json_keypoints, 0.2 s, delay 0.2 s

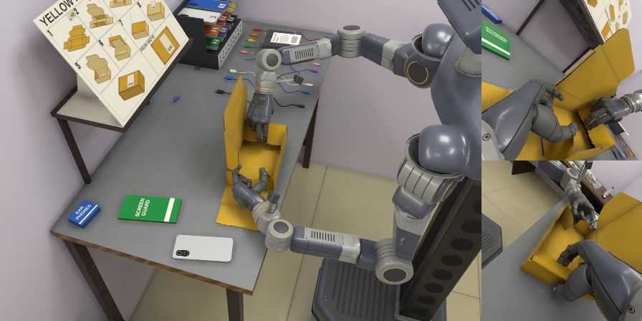R 517 -96 45, 0 -3 -100, -5 100 -3, 40, tips 15 20 124, 23 74 125, 7 76 126, -10 41 61, -21 40 55. L 509 90 62, 9 -99 -8, -100 -9 -2, 35, tips 24 -14 123, 19 -84 127, 6 -45 64, -10 -43 57, -22 -42 52. Base. Camera 273 907 1005, 21 -65 -73, -96 -29 -2
{"right": {"points": [517.0, -92.2, 165.0, 518.5, -126.1, 46.1, 515.6, -66.4, 44.0], "thumb": [15.1, 20.2, 123.9], "index": [23.3, 73.9, 124.9], "middle": [6.6, 76.2, 125.6], "ring": [-10.1, 41.1, 60.5], "little": [-21.5, 40.1, 54.8]}, "left": {"points": [498.4, 209.2, 71.8, 481.9, 87.7, 61.2, 536.6, 92.6, 62.5], "thumb": [23.6, -14.5, 122.8], "index": [19.0, -84.4, 126.8], "middle": [6.3, -44.5, 63.8], "ring": [-10.0, -42.7, 56.7], "little": [-21.8, -41.6, 51.5]}, "base": [0.0, 0.0, 0.000]}

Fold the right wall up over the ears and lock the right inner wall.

{"right": {"points": [517.6, -90.6, 164.2, 518.8, -118.5, 45.6, 516.8, -76.6, 43.2], "thumb": [16.9, 40.9, 119.4], "index": [22.2, 63.8, 122.8], "middle": [5.8, 62.6, 121.3], "ring": [-10.3, 41.8, 59.9], "little": [-21.2, 40.5, 53.8]}, "left": {"points": [499.1, 208.3, 63.8, 483.4, 87.0, 53.1, 535.6, 91.5, 53.6], "thumb": [16.6, -15.5, 122.8], "index": [16.0, -80.4, 125.9], "middle": [6.3, -44.7, 63.6], "ring": [-9.9, -42.7, 55.7], "little": [-21.1, -41.6, 51.3]}}
